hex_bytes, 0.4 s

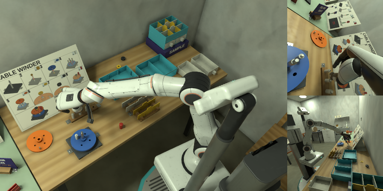R -285 1059 759, -5 93 36, -100 -5 0, 8, tips 22 45 176, 23 87 178, 7 62 106, -14 57 93, -30 55 85. Base. Camera 1913, 6 77 64, 100 -7 0

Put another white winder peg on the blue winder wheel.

8128008327E980980CEFC8008008008117FC800800800800800800800800800800800800800
